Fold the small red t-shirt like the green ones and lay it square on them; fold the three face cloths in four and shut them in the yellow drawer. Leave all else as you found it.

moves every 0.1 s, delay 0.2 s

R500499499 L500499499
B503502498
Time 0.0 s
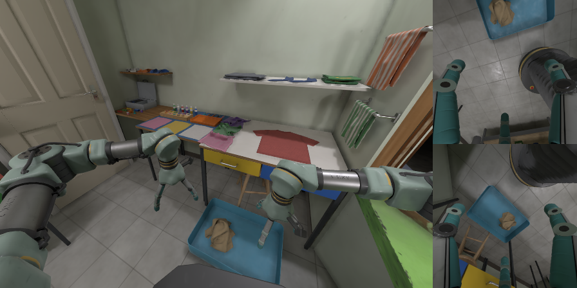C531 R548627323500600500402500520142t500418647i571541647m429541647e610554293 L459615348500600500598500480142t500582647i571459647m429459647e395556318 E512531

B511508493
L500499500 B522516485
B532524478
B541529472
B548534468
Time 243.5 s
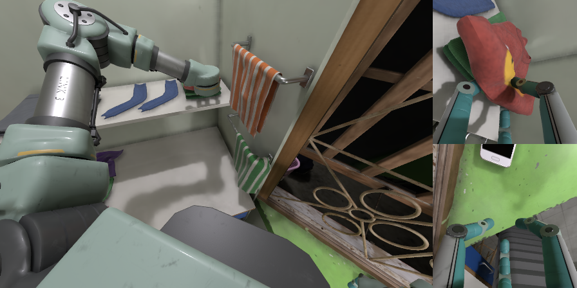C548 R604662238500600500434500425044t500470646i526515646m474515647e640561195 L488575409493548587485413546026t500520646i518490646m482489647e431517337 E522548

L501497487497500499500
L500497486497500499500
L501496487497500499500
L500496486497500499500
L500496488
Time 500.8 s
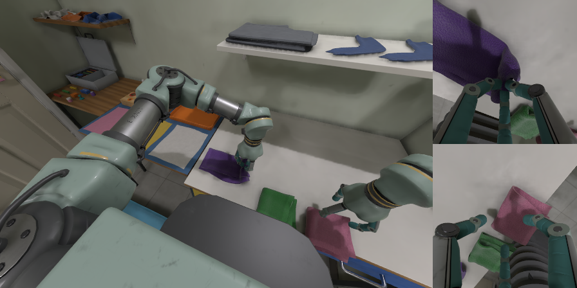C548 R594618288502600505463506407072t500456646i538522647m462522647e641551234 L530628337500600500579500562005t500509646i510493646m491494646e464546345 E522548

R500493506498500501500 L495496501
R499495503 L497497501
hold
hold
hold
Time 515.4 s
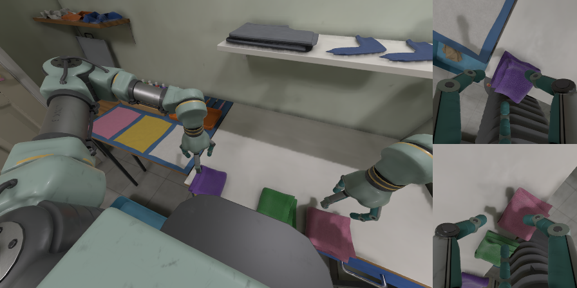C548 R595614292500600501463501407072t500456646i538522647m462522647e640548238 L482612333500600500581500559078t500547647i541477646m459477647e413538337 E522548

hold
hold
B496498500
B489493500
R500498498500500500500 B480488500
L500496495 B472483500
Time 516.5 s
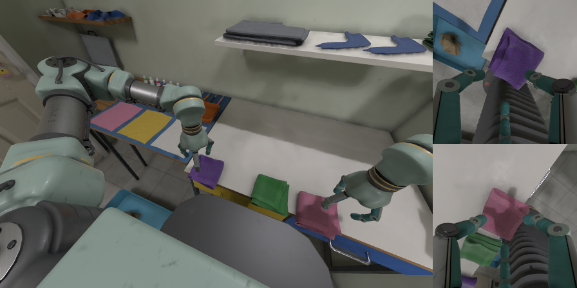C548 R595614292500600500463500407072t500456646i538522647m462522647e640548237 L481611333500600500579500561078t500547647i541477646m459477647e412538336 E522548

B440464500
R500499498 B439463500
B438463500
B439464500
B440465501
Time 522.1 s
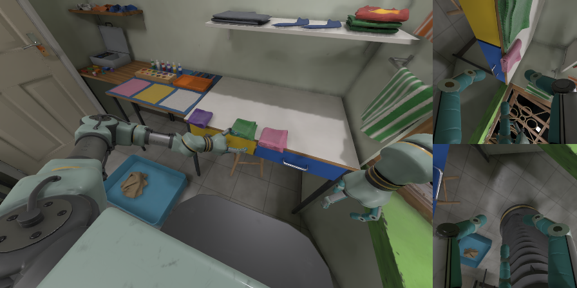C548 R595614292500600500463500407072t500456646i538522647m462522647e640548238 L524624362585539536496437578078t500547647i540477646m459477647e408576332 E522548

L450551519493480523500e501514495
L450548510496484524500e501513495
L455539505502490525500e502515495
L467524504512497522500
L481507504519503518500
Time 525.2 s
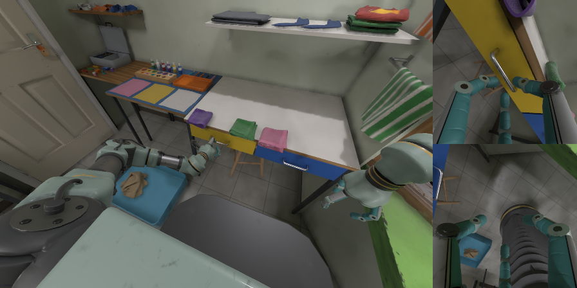C548 R595614292500600500463500407072t500456646i538522647m462522647e640548238 L496655389535539585515408537030t500525645i519489644m481489644e415597326 E522548

L501500503501500500500
hold
hold
L499499499
hold
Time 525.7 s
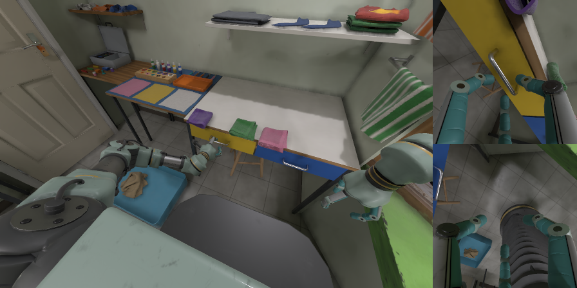C548 R595614292500600500463500407072t500456646i538522647m462522647e640548238 L497656391535538586514407535043t500530646i525485646m475485646e417598326 E522548

hold
L500501501501500499500
L501503503502500499500
L503506505504500498500
L503507507505500498500
L503508508505500498500
L503508509505500498500
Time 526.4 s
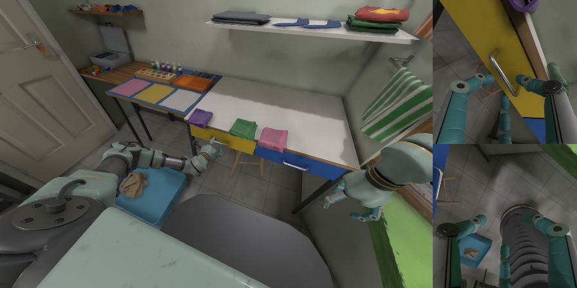C548 R595614292500600500463500407072t500456646i538522647m462522647e640548238 L498658392535535587513406532043t500530646i525485646m475485646e419600325 E522548

L504507509504500498500
L504506510503500499500
L505503511
L504502511
L504501510
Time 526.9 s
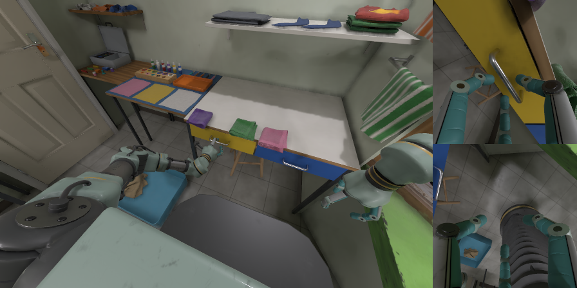C548 R595614292500600500463500407072t500456646i538522647m462522647e640548238 L499662397536528589511404526043t500530646i525485646m475485646e424604324 E522548

L503502509
L502501507
L502500504
hold
hold
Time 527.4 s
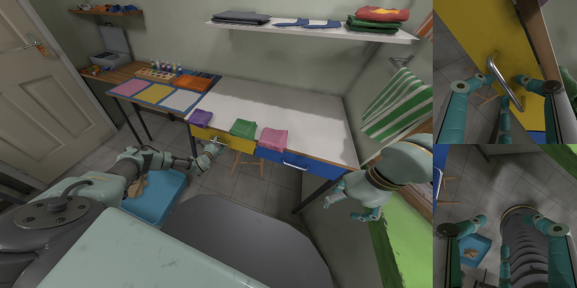C548 R595614292500600500463500407072t500456646i538522647m462522647e640548238 L501663401536528589511404526043t500530646i525485646m475485646e428605325 E522548

hold
Lt500496500i497502500m503502500
L500498500t500495500
Li496502500m504502500
L500497500t500495500i496502500m504502500
Lt500495500i496502500m504502500
L499497499i496502500m504502500
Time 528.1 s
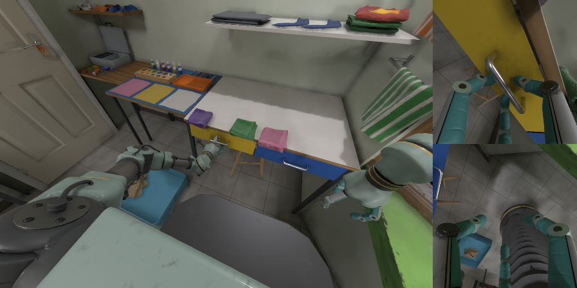C548 R595614292500600500463500407072t500456646i538522647m462522647e640548238 L501663402536528589511404526036t500526646i523487646m477487646e428605326 E522548

L499497500t500495500i496502500m504502500
L500497500t500496500i496502500m504502500
Lt500496500i496503500m504502500
L500498499t500495500i496503500m504502500
Li496503500m504503500
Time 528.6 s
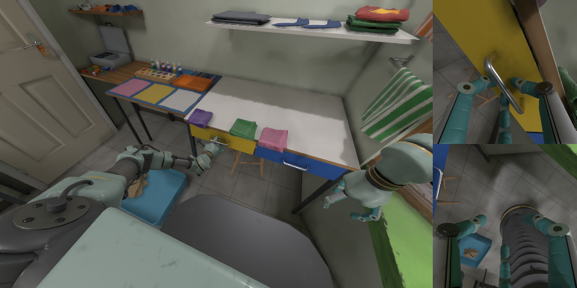C548 R595614292500600500463500407072t500456646i538522647m462522647e640548238 L501663402536528589511404526024t500519646i517489646m483489646e428604326 E522548

Lt500495500i496502500m504503500
Lt500495500i496502500m504503500
Lt500495500i496503500m504503500
Lt500495500i496503500m504503500
Lt500495500i495503500m505503500
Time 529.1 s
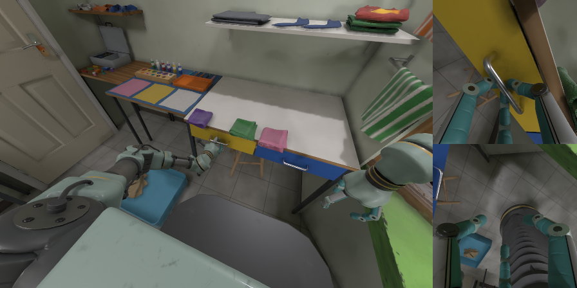C548 R595614292500600500463500407072t500456646i538522647m462522647e640548238 L501662402536528589511404526013t500513646i513492647m487492647e428604326 E522548

Lt500501500i495504500m505503500
Lt500501499i494504499m506504499
Lt500495497i494505496m506505496
L499498498t500484492i483511487m517511487
L498497496t500477487i474516478m526516478
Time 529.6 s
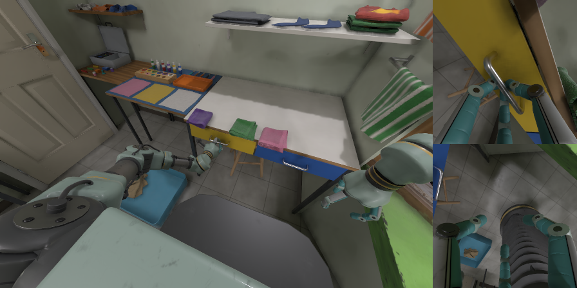C548 R595614292500600500463500407072t500456646i538522647m462522647e640548238 L501663402536528589511404526004t500510647i508494648m492494648e428604326 E522548

L497497493t500475484i472517475m528517475
L496498489
L495498486
L494498485t500478485
L494498485
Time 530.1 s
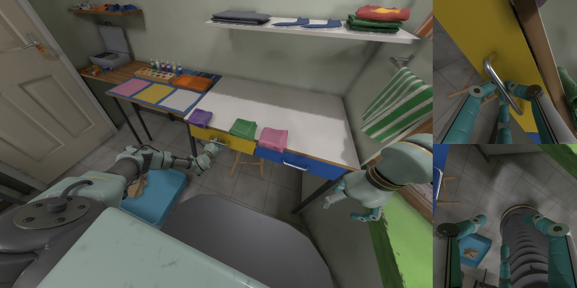C548 R595614292500600500463500407072t500456646i538522647m462522647e640548237 L501662401536528589511404526000t500506645i505495646m495495646e427604325 E522548

L494498486
L495498487
L495498488
L496498489
L497498491
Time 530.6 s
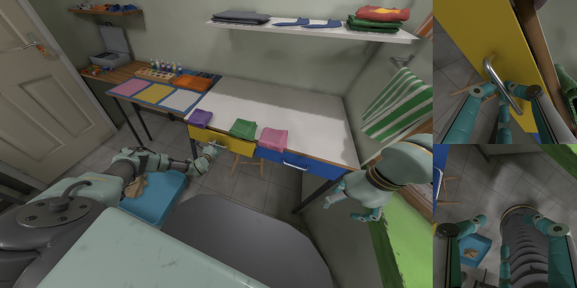C548 R595614292500600500463500407072t500456646i538522647m462522647e640548238 L499662396536528589511404526000t500506645i505495646m495495646e424605323 E522548

L497498493
hold
hold
hold
L497498492
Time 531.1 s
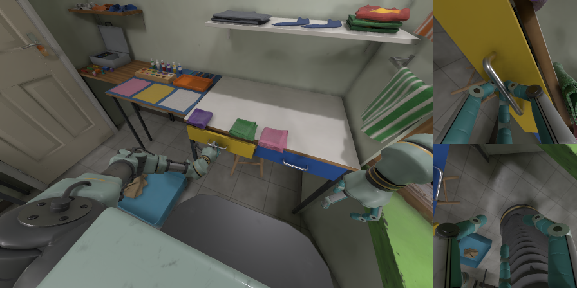C548 R595614292500600500463500407072t500456646i538522647m462522647e640548238 L498662394536528589511404526000t500506645i505495646m495495646e422605323 E522548

L495498487499500500500
L492498481
L490498477498500501500
L489498475498500501500
L489497474498500501500
L489497475498500501500e487496495
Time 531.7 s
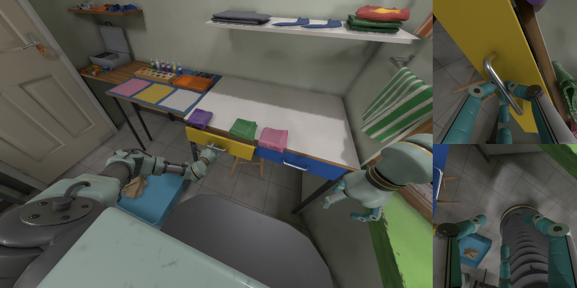C548 R595614292500600500463500407072t500456646i538522647m462522647e640548238 L496662390536529589511404527000t500506645i505495646m495495646e419605321 E522548

L489497475498500501500
L489497475498500501500
L489498475498500501500
L489497474497500501500
L489497474
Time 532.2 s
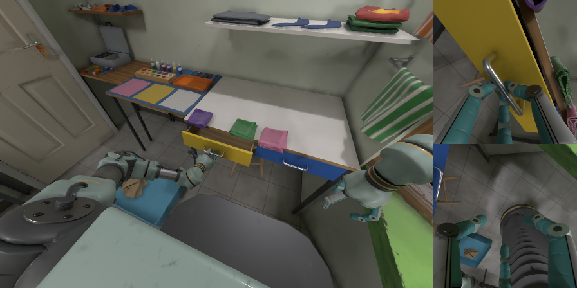C548 R595614292500600500463500407072t500456646i538522647m462522647e640548238 L492663380535532588512405530000t500505645i505495646m495495646e413605318 E522548

L489497475498501501500
L489497475498501501500
L489497475498500501500
L489497475498500501500
L490497477498500501500
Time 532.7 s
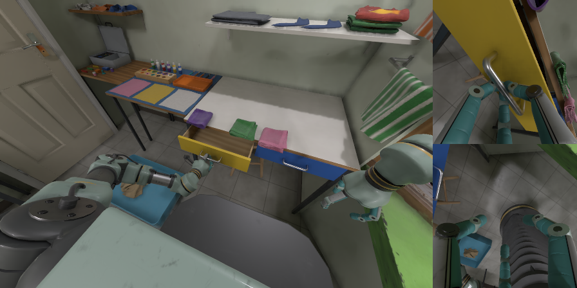C548 R595614292500600500463500407072t500456646i538522647m462522647e640548238 L488663370536536586514407533000t500505645i505495646m495495646e407604315 E522548

L491497479498500501500
L493497484
L494497487499500500500
hold
hold
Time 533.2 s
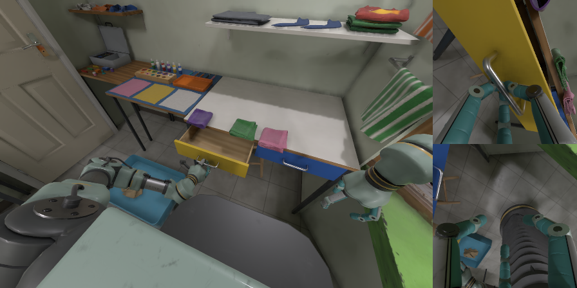C548 R595614292500600500463500407072t500456646i538522647m462522647e640548238 L485663362535539585515408536000t500505645i505495646m495495646e403605312 E522548

hold
L497497493
L495497490499500501500
L493497486498500501500e495496500
L492496483497500501500
L492496481497500501500
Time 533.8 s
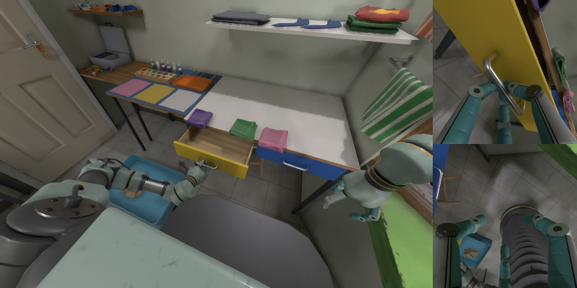C548 R595614292500600500463500407072t500456646i538522647m462522647e640548238 L484663360535540585515408537000t500505645i505495646m495495646e402604311 E522548

L491496481497500501500
L491496481498500501500
L492496481498500501500
L492496483498500501500
L493496485498500501500
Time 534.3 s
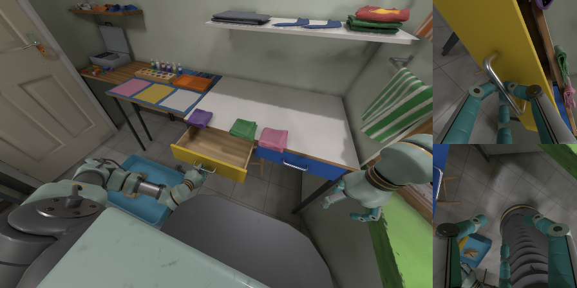C548 R595614292500600500463500407072t500456646i538522647m462522647e640548238 L481663354534544583516410541000t500505645i505495646m495495646e399603309 E522548

L494496487
L495496490499500501500
hold
hold
hold
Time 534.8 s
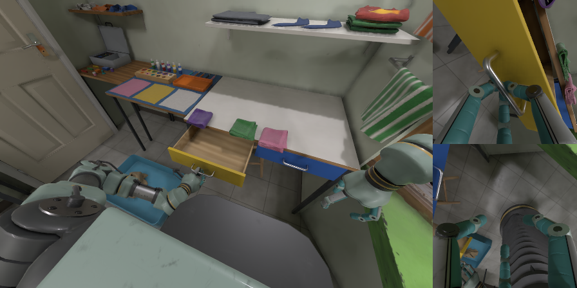C548 R595614292500600500463500407072t500456646i538522647m462522647e640548238 L479663349534546582517411543000t500505645i505495646m495495646e397603307 E522548

L497496493
L495496490499500500500
L493496485
L492496482498500501500
L491496480
L491496481
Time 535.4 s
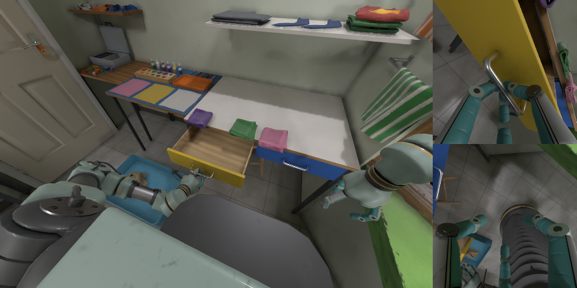C548 R595614292500600500463500407072t500456646i538522647m462522647e640548238 L478663346533547582518412544000t500505645i505495646m495495646e396603306 E522548

L492496482499500500500
L493496484
L494496487499500501500
L495496490499500501500
hold
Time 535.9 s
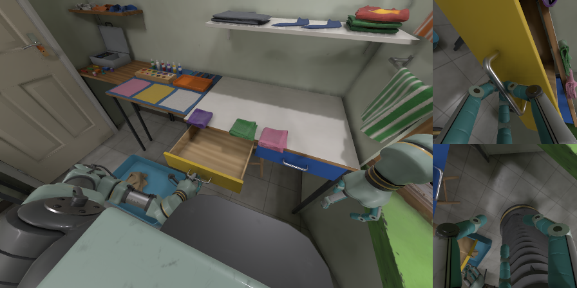C548 R595614292500600500463500407072t500456646i538522647m462522647e640548238 L475663340533549581518413546000t500505645i505495646m495495646e394603304 E522548

L497496495
hold
L498496496
hold
Lt500479486i474517477m526517477
L498499497t500491493i486511487m514511487
L498501497t500516500i510497498m490497498
L498501497t500529502i526487501m474487501
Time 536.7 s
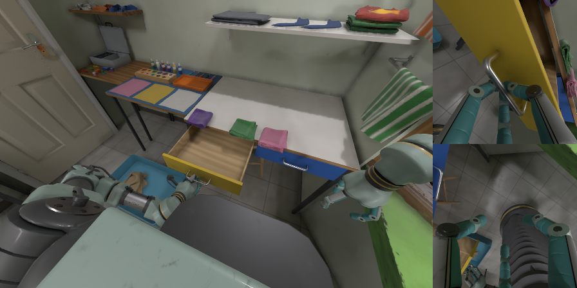C548 R595614292500600500463500407072t500456646i538522647m462522647e640548238 L474663338532550580519413546000t500505645i505495646m495495646e393603303 E522548

Lt500534502i525487502m476487502
Lt500524501i524486502m476486502
Lt500511500i512493501m488493501
Lt500505500
Li502499500m498499500
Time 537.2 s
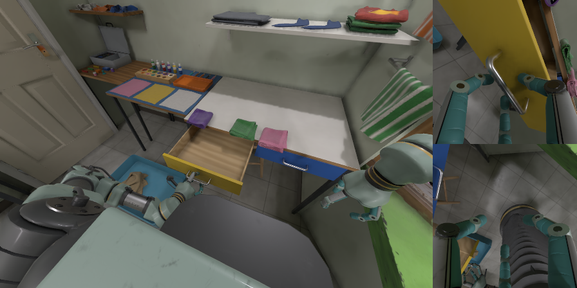C548 R596614293500600500463500407072t500456646i538522647m462522647e640548239 L474664338533550580519414546052t500536646i528483646m472484646e393603303 E522548

Lt500505501
hold
Lt500506501
L500498500
L498495495t500507501
L495490489e496496500
L492483484t500505501
L490477482t500499500
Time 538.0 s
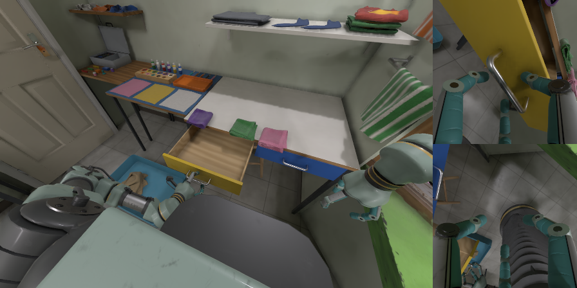C548 R596614293500600500463500407072t500456646i538522647m462522647e640548239 L473663337533550580519413546065t500542647i534480646m466480646e393603303 E522548

L491471487498500501500t500496500
L492467492497500501500
L493463499497500501500
L494464501497500501500
L496473503
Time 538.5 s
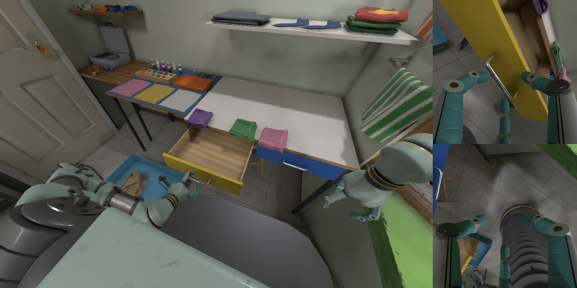C548 R596614293500600500463500407072t500456646i538522647m462522647e640548239 L470652331532553579520415549064t500541647i534480646m466480646e388598302 E522548

L498485502
hold
hold
hold
L498495505501500500500
L497491511502500499500
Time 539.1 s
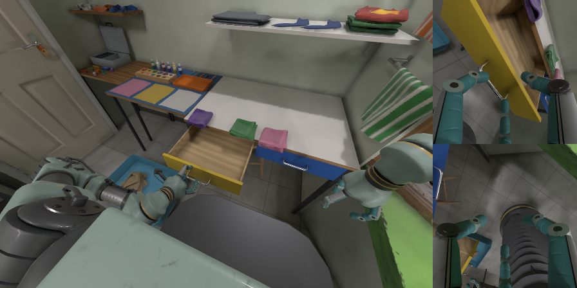C548 R596614293500600500463500407072t500456646i538522647m462522647e640548239 L468643332532555578521416551064t500540647i534480646m466480646e384592303 E522548

L495486520504500499500
L493483526505500498500
L492482530
L493483532
L494485532499500500500
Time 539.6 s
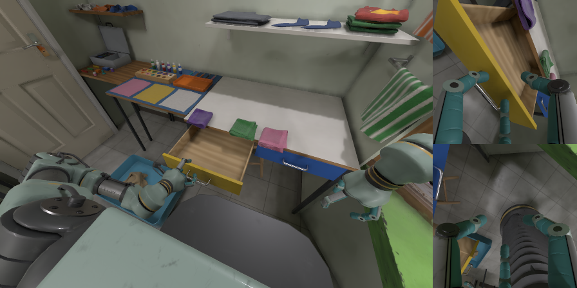C548 R596614293500600500463500407072t500456646i538522647m462522647e640548239 L466638340532550580519414547064t500540647i534480646m466480646e382587304 E522548

L495486533498500501500
L494486534497500501500
L495487534497500501500
L494487534496500502500
L496488533496500502500
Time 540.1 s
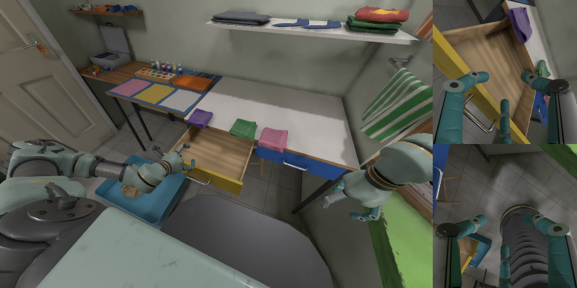C548 R596614293500600500463500407072t500456646i538522647m462522647e640548239 L464633354532552579520415548064t500540647i534480646m466480646e380577306 E522548

L496490534496500502500
L497494534497500501500
L498498535497500501500e508494512
L500501535496500502500
L500502536496500502500
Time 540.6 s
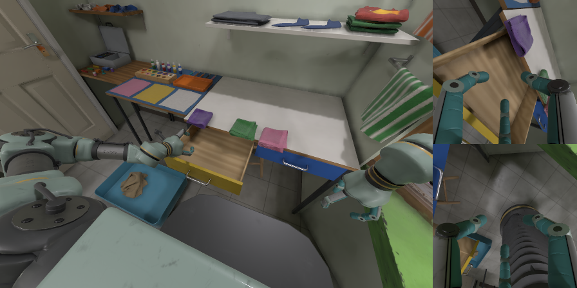C548 R596614293500600500463500407072t500456646i538522647m462522647e640548239 L462629371531558576522418553064t500540647i534480646m466480646e380571309 E522548

L501504535496500502500
L501504535496500502500
L501504534496500502500
L501503531497500501500
L501503527497500501500
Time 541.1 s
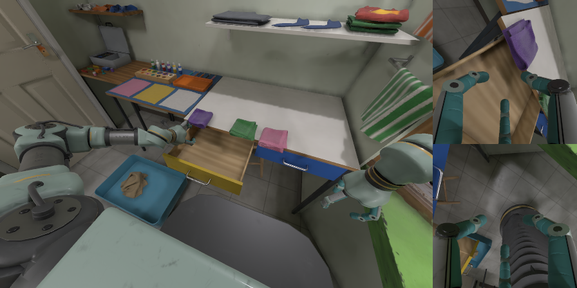C548 R596614293500600500463500407072t500456646i538522647m462522647e640548238 L462631388529563572524423559064t500540647i534480646m466480646e385570315 E522548

L500502520
L500500514
L500499506499500500500
hold
L500499499
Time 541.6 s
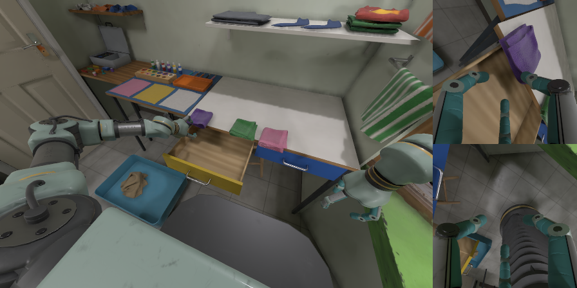C548 R595614292500600500463500407072t500456646i538522647m462522647e640548238 L462633398528566569525425561064t500540647i534480646m466480646e390570320 E522548

hold
hold
hold
L501500501501500500500
L502501504
L504503508502500500500
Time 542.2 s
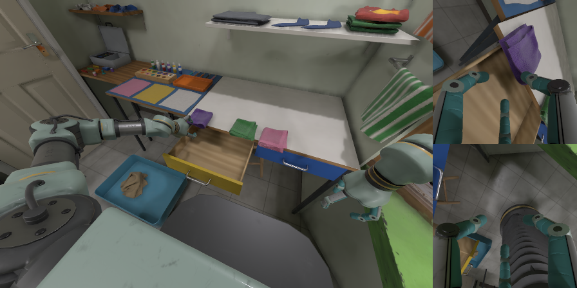C548 R596614292500600500463500407072t500456646i538522647m462522647e640548238 L462633399528567569525426562064t500540647i534480646m466480646e390570321 E522548

L504504510502500499500
L504505511502500499500
L504505511502500499500
L505505511503500499500
L505505511
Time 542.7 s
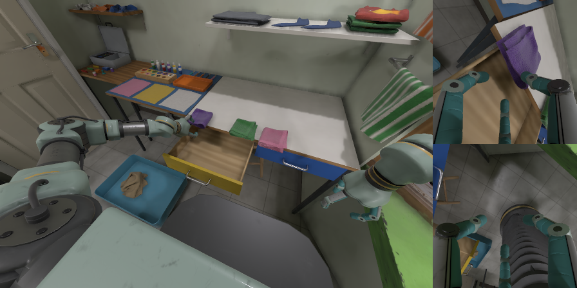C548 R596614292500600500463500407072t500456646i538522647m462522647e640548238 L463635403529565570525424560064t500540647i534480646m466480646e393572322 E522548

L505505511503500499500
L505504511
L505504511
L505502512501500500500
L505502512
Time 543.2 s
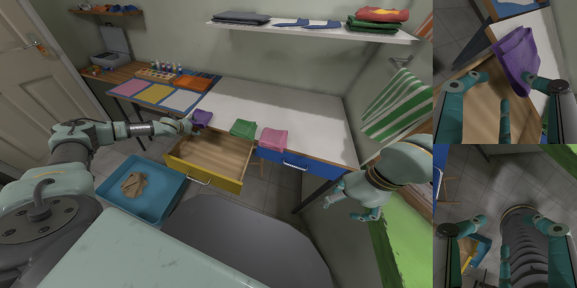C548 R595614292500600500463500407072t500456646i538522647m462522647e640548238 L465638408530562573524422557064t500540647i534480646m466480646e397575324 E522548

L505501512
L506501512
L506500512
L506501512
L505500512
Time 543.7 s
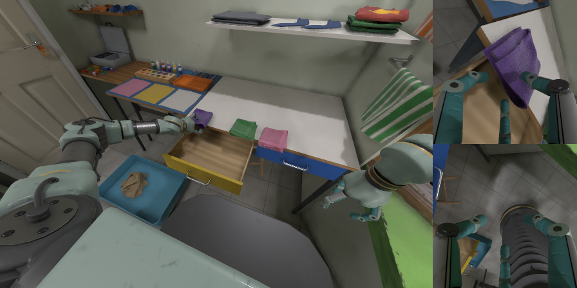C548 R595614292500600500463500407072t500456646i538522647m462522647e640548238 L468639414530561573524421557064t500540647i534480646m466480646e401577327 E522548

L504502510
L503504508
L502507504
L501508501
L500506499
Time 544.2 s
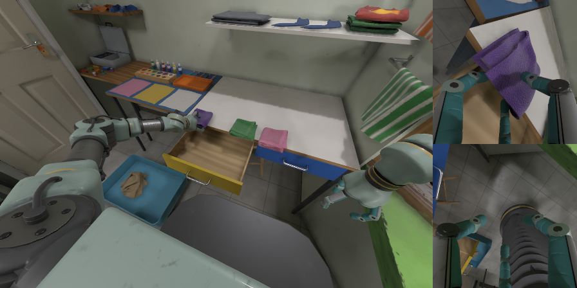C548 R595614292500600500463500407072t500456646i538522647m462522647e640548238 L470641420530561573524421557064t500540647i534480646m466480646e406578330 E522548

L500504499
L500502499
hold
hold
hold
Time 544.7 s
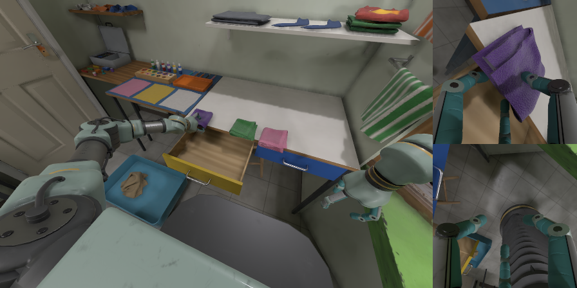C548 R595614292500600500463500407072t500456646i538522647m462522647e640548238 L470644420530561573524421557064t500541647i534480646m466480646e408579330 E522548

Lt500498499
hold
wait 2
L499499498
L499499496
L498499494t500497500
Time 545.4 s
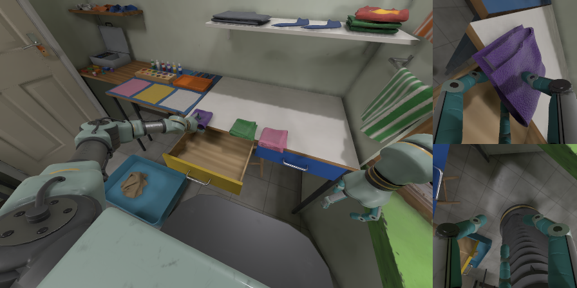C548 R595614292500600500463500407072t500456646i538522647m462522647e640548238 L470644420530561573524421557064t500541646i534480646m466480646e408580330 E522548

L497499492
L496499492
L496499492t500496500
L497499493
L498499494
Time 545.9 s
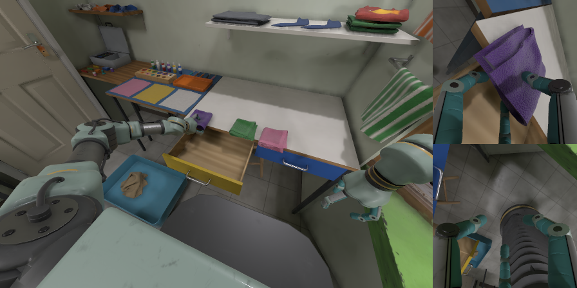C548 R595614292500600500463500407072t500456646i538522647m462522647e640548238 L470644418530561573524421557065t500541647i534480646m466480646e406580329 E522548

L498499495
L499499496t500496499
hold
Lt500496499
hold
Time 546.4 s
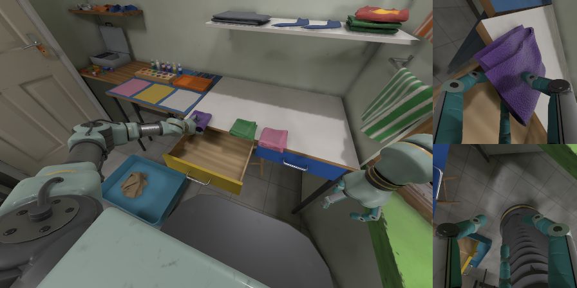C548 R595614292500600500463500407072t500456646i538522647m462522647e640548238 L469644416530561573524421557064t500540647i534480646m466480646e404580328 E522548

Lt500496500
hold
Lt500498500i497502500m503502500
L500498500t500500499i496503500m504502500
L500496501
L501495502i496502500m504502500
L501495502t500500501i496502500m504503500
L501495502t500501501i496502500m504503500
L501495501i496502500m504503500
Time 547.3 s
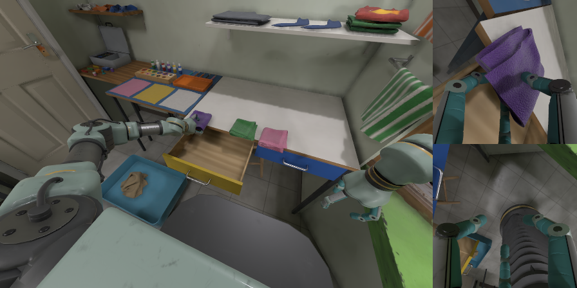C548 R595614292500600500463500407072t500456646i538522647m462522647e640548238 L469643416530561573524421557057t500540646i530483646m470482646e404579328 E522548

L501494501i496502500m504502500
L501495501i496502500m504502500
L501495501i496502500m504502500
L500496501i496503500m504502500
L500495501i496503500m504502500
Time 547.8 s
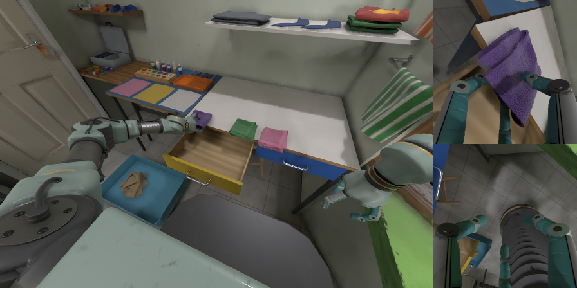C548 R595614292500600500463500407072t500456646i538522647m462522647e640548238 L469641417530561573524421557049t500541647i524486646m476486646e404578329 E522548

L501495501i496503500m504502500
L501495501i496502500m504502500
Li496502500m504503500
L500496500i496502500m504503500
Li496502500m504503500
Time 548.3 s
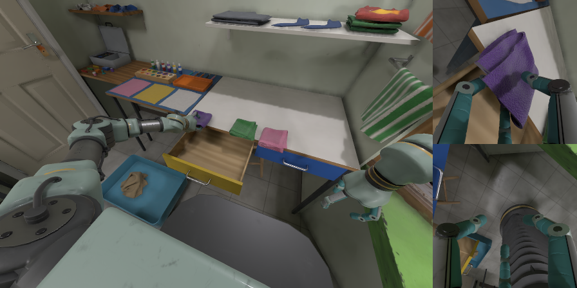C548 R595614292500600500463500407072t500456646i538522647m462522647e640548238 L470640418530561573524421557041t500541647i519489647m481489647e405577329 E522548

L500496499i496503500m504502500
Li496503500m504502500
L500496498i495503500m505502500
Li495502500m505503500
Li495503500m505503500
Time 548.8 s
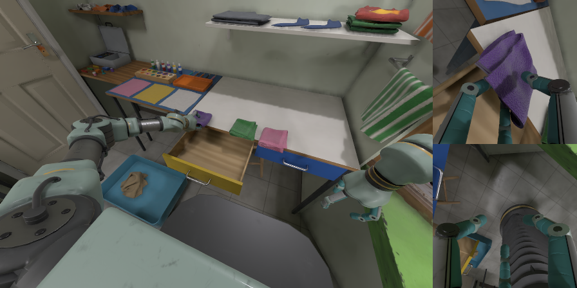C548 R595614292500600500463500407072t500456646i538522647m462522647e640548238 L470639418530561573524421557032t500541647i514492647m486492647e405577329 E522548

Li495503500m505503500
Li495503500m505503500
Li495503500m505503500
Li495503500m505503500
Li494503499m506503499
